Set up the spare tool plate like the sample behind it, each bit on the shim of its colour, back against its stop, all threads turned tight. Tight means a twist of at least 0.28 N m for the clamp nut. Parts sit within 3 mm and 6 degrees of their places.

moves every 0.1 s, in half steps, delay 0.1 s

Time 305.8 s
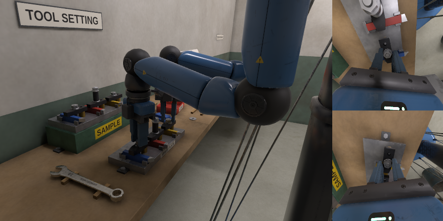C519 R502575439500600500600500497027e582525445 L480575394500600500572500431027e543525345

R500500500500386500500 L500498500500386500500
R500500500500392500473 L500498500500392500473
R500500500500432500500 L500500500500432500500
hold
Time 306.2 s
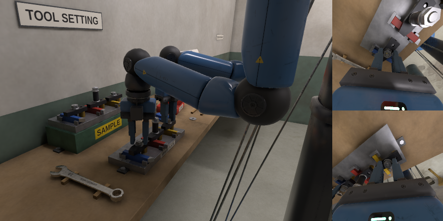C519 R502575439500600500571500570027e582525445 L480575394500600500600500504026e543525345

hold
R500500500500500500500
L501500499500500500500
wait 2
R500500500500544500500 L501500499500544500500
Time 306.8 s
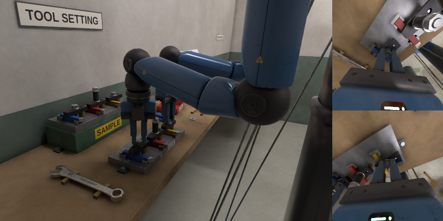C519 R502575439500600500568500573018e582525445 L480575394500600500600500508018e543525345

R500500500500588500500 L501500499500588500500
R500500500500602500500 L501500499500602500500
R500500500500602500500 L501500499500602500500
R500500500500602500500 L501500499500604500500
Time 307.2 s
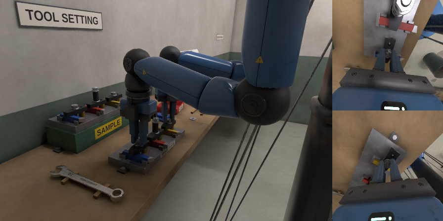C519 R502575439500600500598500520018e582525445 L480575394500600500586500450018e543525345

R500500500500602500500 L501500499500604500500
R500500500500604500500 L501500499500604500500
R500500500500604500500 L501500499500604500500
R500500500500602500500 L501500499500604500500
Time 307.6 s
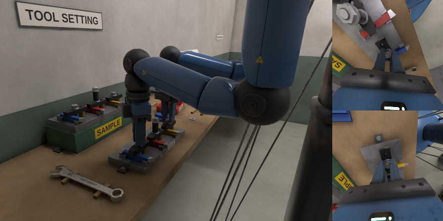C519 R502575439500600500584500445018e582525445 L480575394500600500526500403018e543525345

R500500500500604500500 L501500499500604500500
R500500500500604500500 L500500500500604500500
R500500500500602500500 L500500500500604500500
R500500500500604500500 L500500500500604500500
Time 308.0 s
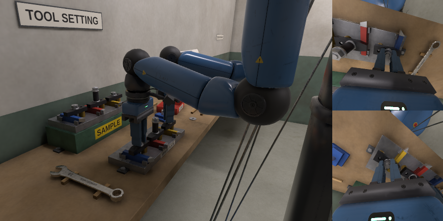C519 R502575439500600500521500402018e582525445 L480575394500600500450500413018e543525346

R500500500500604500500 L500500500500602500500
R500500500500604500500 L500500500500604500500
R500500500500602500500 L501500501501604501500
R500500500500602500500 L501500501501602501500
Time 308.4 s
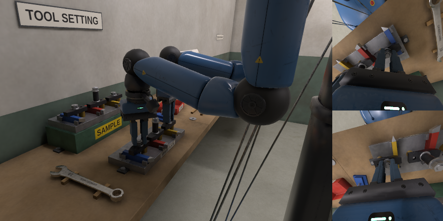C519 R502575439500600500445500416018e582525445 L480575394500600500403500474018e543525346

R500500500500604500500 L503500500500602500500
R500500500500604500500 L503500500500604500500
R500500500500602500500 L503500500500604500500
R500500500500602500500 L503500500500602500500
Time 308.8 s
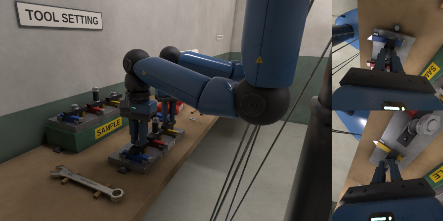C519 R502575439500600500402500479018e582525445 L480576394500600500413500549018e543525346

R500500500500600500500 L503500500500600500500
R500500500500582500500 L503500500500582500500
R500500500500562500500 L503500500500562500500
R500500500500552500500 L503500500500552500500
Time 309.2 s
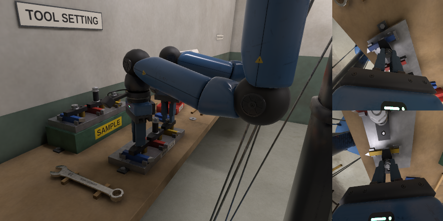C519 R502575439500600500410500543018e582525445 L480576394500600500462500592018e543525346

R500500500500548500500 L503500500500548500500
R500500500500532500500 L503500500500532500500
L503500500500514500500
hold
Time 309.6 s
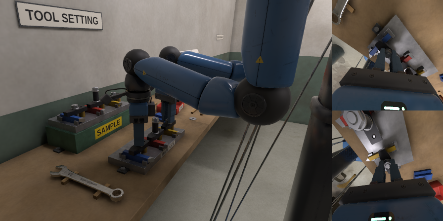C519 R502575439500600500424500565018e581525445 L480576394500600500487500599018e543525345

hold
R500498500499504501510 L503500500500504500510
R500498500499504501508 L503500500500504500508
hold
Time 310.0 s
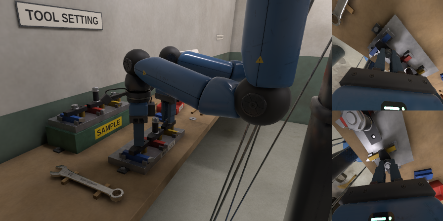C519 R502575439500600500425500566018e582525445 L480576394500600500488500599018e543525345

hold
R500500500500502500500
hold
hold
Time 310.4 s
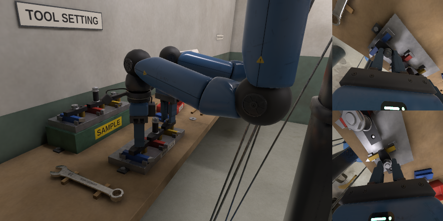C519 R502575439500600500425500566026e582525445 L481576394500600500489500599026e543525345

hold
R501486501 L500484500
R504472504500500500534 L499466499
R515462524 L494448489
R528458548501500501500 L489440474500500500534
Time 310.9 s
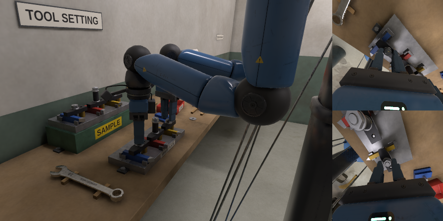C519 R503572439500600500425500567026e582525445 L480572394500600500489500599026e543525346

R542462577 L475452440
R553470597501500501500 L461470406500500503500
R557480604 L456484389499498504500
R557484604504500501500 L456490389499500504500
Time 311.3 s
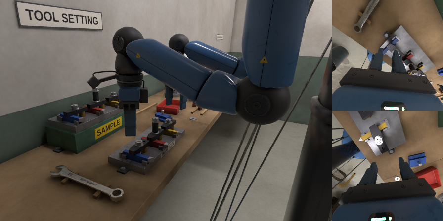C519 R511564455499600500425499567060e589525445 L475562382499600501490499599035e544525346

R556486600 L460494405
R551488592503500500500 L467496426
R542490577 L478498449499500501500
R533494560503500500500 L486498469
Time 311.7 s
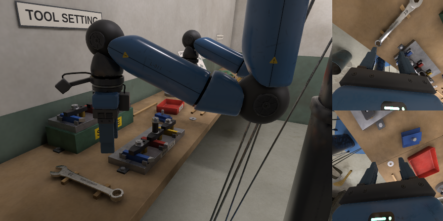C519 R523561476497600501425497567060e594525442 L466560361497600501490498599060e543525348

R522496543
R514496526 L499500496
R506498511
R501500501500500500500
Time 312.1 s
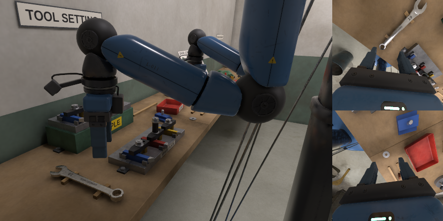C519 R529560486497600502425496567060e593525441 L465560357497600501490499599060e542525348

hold
R500500500
hold
hold
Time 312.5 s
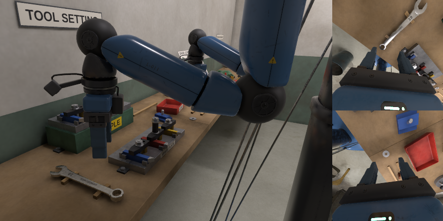C519 R529560486497600502425496567060e593525441 L465560357497600501490499599060e542525348

hold
hold
hold
hold
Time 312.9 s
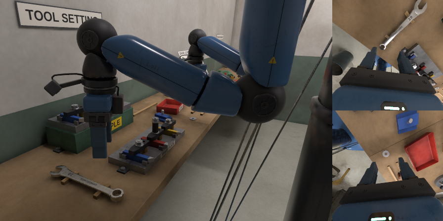C519 R529560486497600502425496567060e593525441 L465560357497600501490499599060e542525348

done
